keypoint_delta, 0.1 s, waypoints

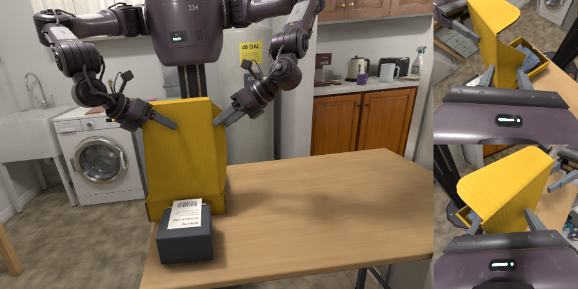R -171 187 672, 65 60 46, 72 -29 -63, 83. L 2 184 669, -78 58 22, 47 32 82, 48. Base. Camera 436, -3 35 94, 100 8 0

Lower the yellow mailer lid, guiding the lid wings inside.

R500500500503500496496502503 L496499501503502503498499496 B500500500
